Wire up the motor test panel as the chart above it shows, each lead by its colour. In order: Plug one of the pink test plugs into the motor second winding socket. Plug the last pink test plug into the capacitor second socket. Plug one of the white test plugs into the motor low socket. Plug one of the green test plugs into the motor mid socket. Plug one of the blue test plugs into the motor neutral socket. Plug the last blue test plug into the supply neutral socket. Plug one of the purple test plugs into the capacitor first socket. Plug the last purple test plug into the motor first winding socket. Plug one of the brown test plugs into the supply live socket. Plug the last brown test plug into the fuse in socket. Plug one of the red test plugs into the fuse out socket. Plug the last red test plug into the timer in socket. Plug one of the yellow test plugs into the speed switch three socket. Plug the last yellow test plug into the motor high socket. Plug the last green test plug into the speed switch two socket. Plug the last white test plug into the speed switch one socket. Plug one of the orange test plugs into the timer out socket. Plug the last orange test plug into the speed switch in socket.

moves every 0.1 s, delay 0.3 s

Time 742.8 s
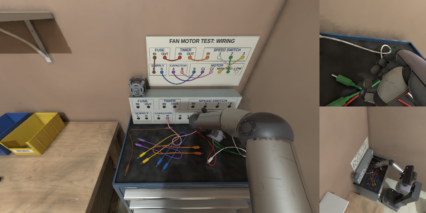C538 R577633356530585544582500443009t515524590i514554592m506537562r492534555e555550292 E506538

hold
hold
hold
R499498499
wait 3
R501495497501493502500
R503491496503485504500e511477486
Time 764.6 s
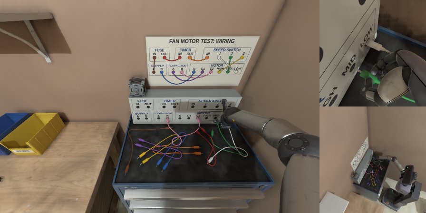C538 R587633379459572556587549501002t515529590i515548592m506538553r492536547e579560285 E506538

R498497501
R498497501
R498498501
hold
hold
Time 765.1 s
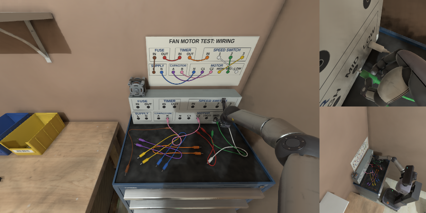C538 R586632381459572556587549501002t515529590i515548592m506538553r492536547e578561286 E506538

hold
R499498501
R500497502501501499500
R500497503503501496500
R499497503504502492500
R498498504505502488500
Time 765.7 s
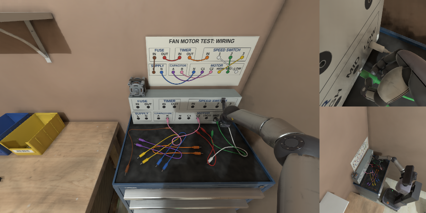C538 R586632381459572556587549500002t514529590i515548592m506538553r492536547e578561286 E506538

R497498504505502486500
R497497504506502484500e473486510
R497497503505502483500e468487511
R497496503505501483500
R497497503505501482500
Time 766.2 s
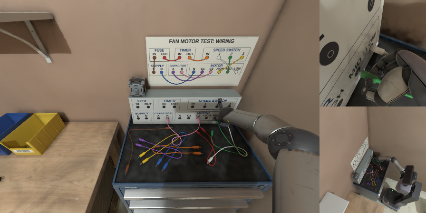C538 R587632382473574561594534500002t514529590i515548592m506538553r492536547e571557289 E506538

R497497504503500483500
R497497504501500484500
R498497504500500489500
hold
R498498503500500497500
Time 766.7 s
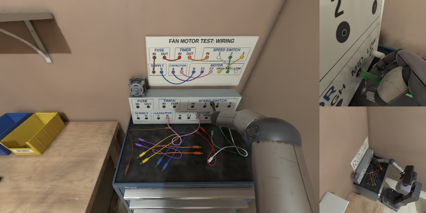C538 R587631383491576565599511500002t514529590i515548592m506538553r492536547e559554293 E506538

hold
hold
hold
R498499505500499505500t503517490i504483488
R498499506500499510500i504482488
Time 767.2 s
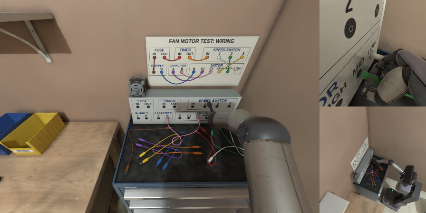C538 R588631383496576565600505500002t513529590i515548592m506538553r492536547e557555294 E506538

R498499507500499516500t504518490
R498499507500499519500
R498499507500500521500
R498499508500500521500
R498498508501500521500
R498498508501499518500
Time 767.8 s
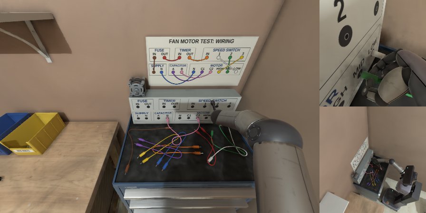C538 R587631384485575564598520500001t513529590i515548592m506538553r492536547e563556293 E506538

R498499507501499507500
R497498505500499493500
R496498505501499483500
R496498506501499478500
R496498506501499477500e463493514
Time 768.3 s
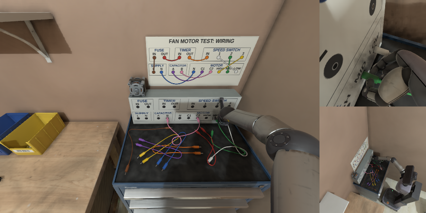C538 R587631385467569565590543500001t512529590i515548592m506538553r492536547e573560289 E506538

R497498506501500477500
R497498506500500483500
hold
R498498506
hold
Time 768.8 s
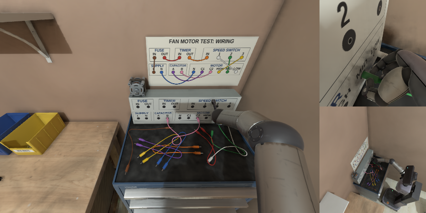C538 R587631386488576564599515500001t513529590i515548593m506538553r492536547e560557294 E506538

hold
R498498501t504516491i504483488
R498498495t503508496i502492494m500499504r500499503
R498497493t502499500i500502498m500499507r500498507
R498495492t501495501i499506499m499500506r500499506
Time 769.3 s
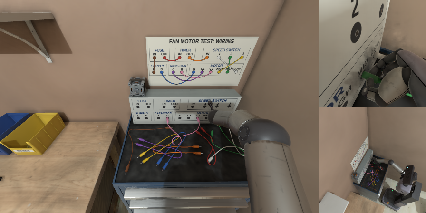C538 R587631386493576564600510500001t513529590i515548593m506538553r492536547e559557295 E506538

R499490492t501494501i499506500m499500505r500499505
R499485491500498500500i499505500m500499503r500500504
R499483488500492500500t500498500i500501500m500499503r500500502
R497483484500484499500
R493485482499479499500t500501500
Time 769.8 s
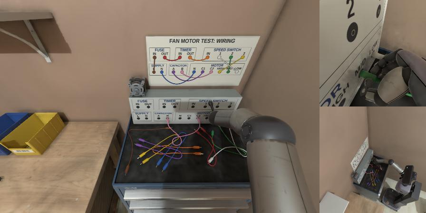C538 R587629382492576564600510501008t514525591i515554592m505537560r492534554e559552292 E506538

R489487482499476499500
R485490484499476500500
R483493485498476500500
R480494487498475500500
R478495489499475499500
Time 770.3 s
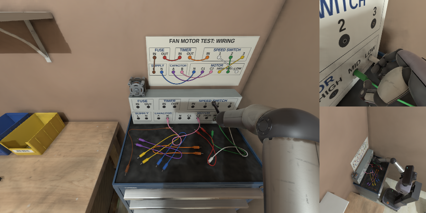C538 R585623377478577560596509525008t514525591i515555592m505536563r492534556e562542285 E506538

R476496491499475499500
R476496491499475499500
R475497492499475499500
R475497492499475499500
R475498492499476499500
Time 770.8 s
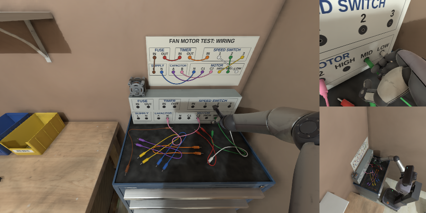C538 R576622372459578547582509557008t515525591i515555592m505536563r492534556e572539279 E506538

R476498492499476499500
R476499491500476499500
R476499491500475498500
R477499491500475498500
R477499491500475498500
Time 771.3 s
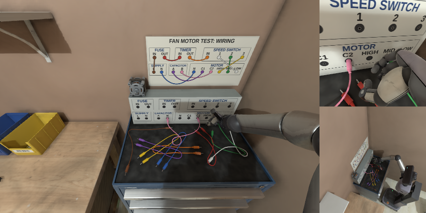C538 R565621368447579529557508582008t515525591i515555592m505536563r492534556e577540276 E506538

R477499491500476498500
R477500491500476498500
R476500490500476498500
R476501489500475498500
R475501487501475498500
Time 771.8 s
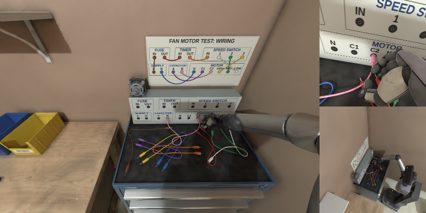C538 R556621364442581509525507597008t515525591i515555592m505536563r492534556e578543276 E506538

R474502485501475499500
R473503483501476499500
R471503480501476500500
R469504477502476500500
R468505475502475500500
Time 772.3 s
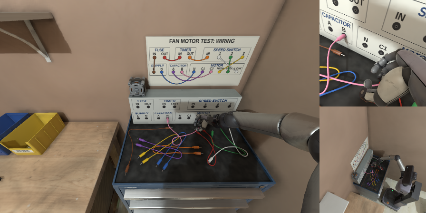C538 R546622359445583489490506599008t515525591i515555592m505536563r492534556e579546278 E506538

R466506471502475501500
R464507468501475501500
R463509465501476502500
R461510463501476502500
R461512462501476502500
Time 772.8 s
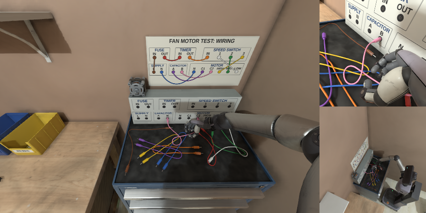C538 R533624348452583473456504590008t515525591i515555592m505536563r492534556e578548280 E506538

R462514463501477502500e491505509
R468515467501481502500
R475514474500486501500
R484510483500491501500
hold
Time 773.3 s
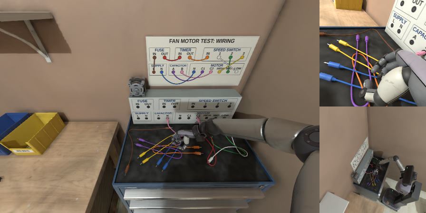C538 R518629333461583459428501569008t515525591i515555592m505536563r492534556e576550283 E506538

hold
hold
hold
hold
hold
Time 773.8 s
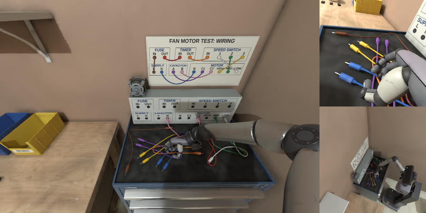C538 R513633328465582455421500562008t515525591i515555592m505536563r492534556e575551284 E506538

hold
R499500500
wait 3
R495505493
R490510486
R486514481500499499500
R486515480
R488515482
R490514486
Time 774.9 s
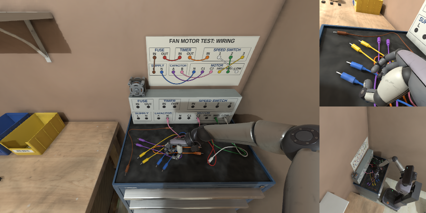C538 R511635325465582455421500562008t515525591i515555592m505536563r492534556e575552284 E506538

R493512491
R495510494
R496506496
hold
R498501499
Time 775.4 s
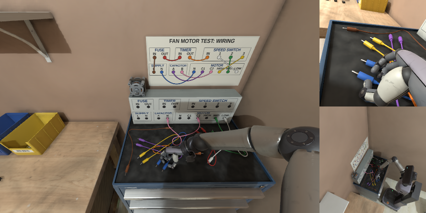C538 R507640320466583455421500561008t515525591i515555592m505536563r492534556e576554285 E506538

hold
R499500499
Rm500501500
hold
Rt500502500i500497500
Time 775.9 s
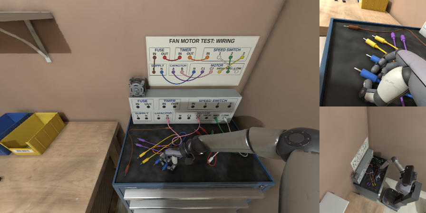C538 R507642319466583455421500561008t515525591i515554592m505536562r492534556e576556286 E506538

Rt500504500i500495500
hold
Ri501495500
Rt500497500i500499500
Rt500503497i501494497m500500499r500500499
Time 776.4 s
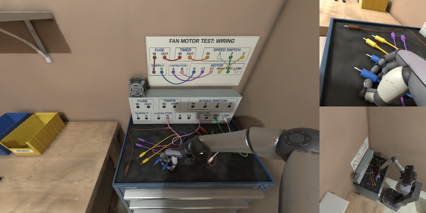C538 R507642319466583455421500561004t515527591i515551592m505537562r492534556e576556286 E506538

Rt501510495i502490494m500500497r500500497
Rt502514493i503487492
Rm500500497
R499496499m500500497r500500498
R499493499r500500498
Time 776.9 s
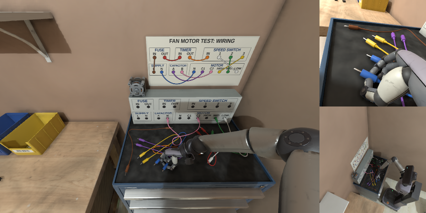C538 R507642319466583455421500561002t514528590i516548591m505537560r492534554e576556286 E506538

R499487499t501513494m500500497r500500498
R499483500r500500498
R499479500
R499476500i503488493m500500498r500501498
R499481499
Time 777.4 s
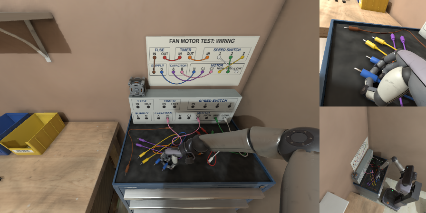C538 R507640319466583455421500561001t515529590i515548591m505537557r492534551e576554285 E506538

hold
Rm500501499r500501498
hold
hold
hold
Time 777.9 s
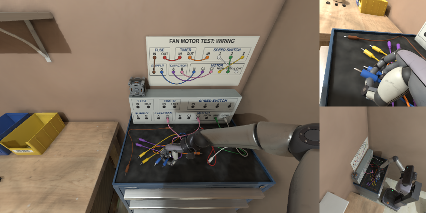C538 R507633319466583455421500561001t514529590i515548591m505537554r492535549e576549282 E506538

hold
hold
R500485502499505503500
R503471504498511506500
R508456510497516509500
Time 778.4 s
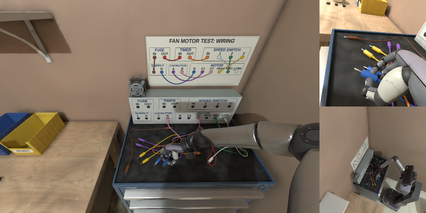C538 R507632319466582455421500561001t514529590i515548591m505538553r492536547e576549282 E506538

R513449514496517512500
R519445521496516515500
R523444527495514518500
R525444531496512518500
R523443531497511518500
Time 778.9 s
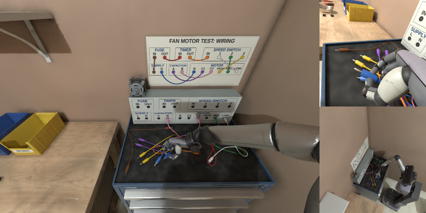C538 R509618323450576459433495574001t514529590i515548591m505538553r492536547e583545274 E506538

R520440529499513516500e509496486
R516438527500514514500
R512436523501515513500
R508435520501515512500
R504433517502515513500
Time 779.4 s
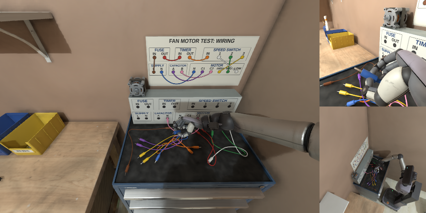C538 R518594335426559468450483585001t514529590i515548591m505538553r492536547e588544266 E506538

R501435513502513512500
R499453508502509509500
R499474503
hold
R499498500
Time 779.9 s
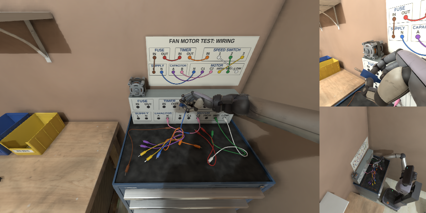C538 R521567344412545486473475593001t514529590i515548591m505538553r492536547e590540260 E506538

hold
hold
hold
hold
R498500499
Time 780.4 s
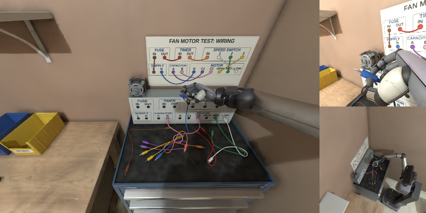C538 R521563345410543489476473593001t514529590i515548591m505538553r492536547e590539259 E506538

hold
R498500499
hold
hold
R505488500501504502500
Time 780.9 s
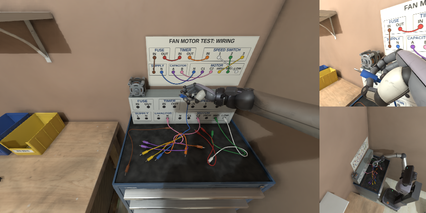C538 R521563345410543489476473593001t514529590i515548591m505538553r492536547e590540259 E506538

R511475501502508504500
R519460501503511507500
R525451501504513509500
R530445501504513510500
R533443502504511511500
R535443503503508511500
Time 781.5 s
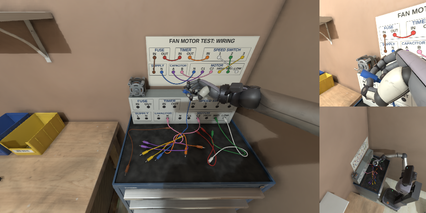C538 R525554345408538497485470594001t514529590i515548591m505538553r492536547e592539254 E506538

R535444503503504512500
R532442502503503514500
R527440501505503516500
R517439500507503518500
R508441499508502519500e499501504
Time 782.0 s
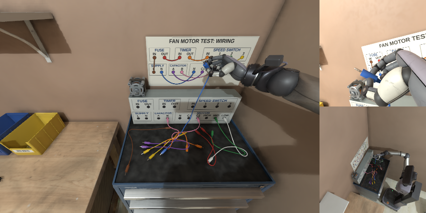C538 R540531347403522511503465594001t514529590i515547591m505538553r492536547e594537248 E506538

R499444498508500521500e499502508
R493448497508497521500
R489454497507495521500
R488460497506495519500
R491473498504497513500
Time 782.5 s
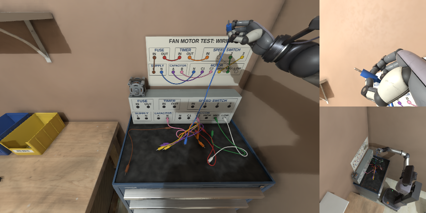C538 R546508347401498515514459590001t514529590i515547591m505538553r492536547e593537249 E506538

hold
hold
hold
hold
hold
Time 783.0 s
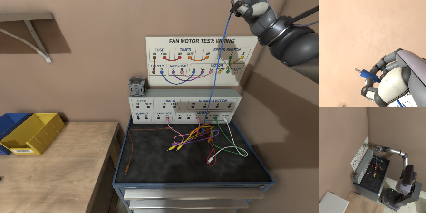C538 R543492346404475508519456587001t514529590i515547591m505538553r492536547e593539254 E506538

hold
Rt503513493
hold
hold
hold
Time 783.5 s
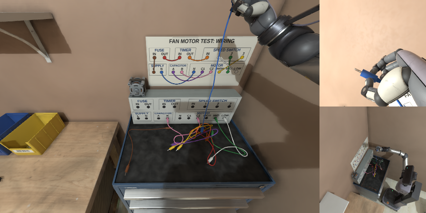C538 R542492346404474508519456587001t514529590i515547591m505538553r492536547e593539254 E506538

hold
hold
hold
hold
hold
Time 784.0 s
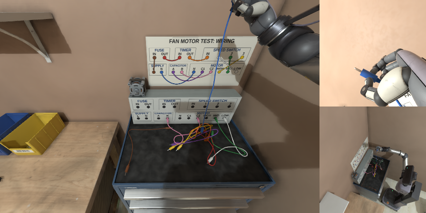C538 R542492346404474508519456587001t515529590i515547591m505538553r492536547e593539254 E506538

R492499489502501496500
R485498478503503493500
R477497465504505489500
R470497459504505488500
R464498462e509505482
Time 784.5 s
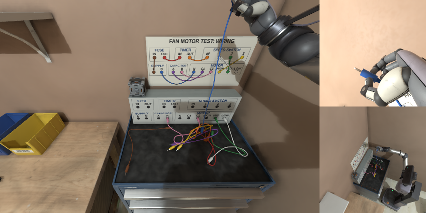C538 R541493345403476509519455587001t515529590i515547591m505538553r492536547e593539252 E506538

R460499470502500496500
R462500481502498501500
R468500489502496503500
R480500495501497503500
hold
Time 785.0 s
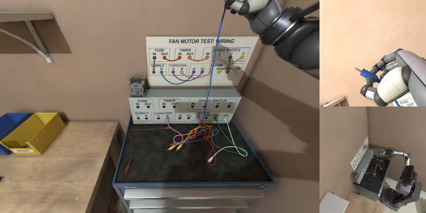C538 R528492331402486512518449584001t515529590i515547591m505538553r492536547e597541247 E506538

hold
R497499498
hold
hold
hold
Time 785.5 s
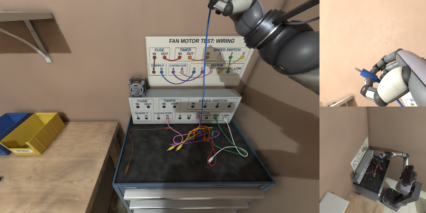C538 R522492329402483509517448584001t515529590i515547591m505538553r492536547e597543250 E506538

hold
hold
hold
hold
hold
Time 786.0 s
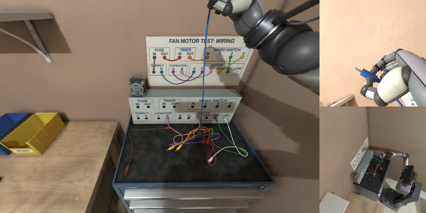C538 R522492329402483509517448584001t515529590i515547591m505538553r492536547e597544250 E506538

hold
hold
hold
hold
hold
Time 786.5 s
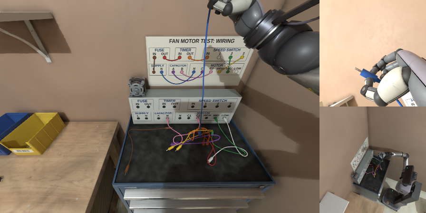C538 R522492329402483509517448584001t515529590i515547591m505538553r492536547e597544250 E506538

hold
hold
hold
hold
hold
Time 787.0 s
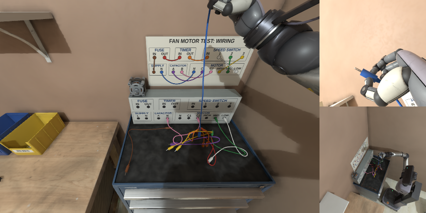C538 R522492329402483509517448584001t515529590i515547591m505538553r492536547e597544250 E506538

hold
hold
hold
hold
hold
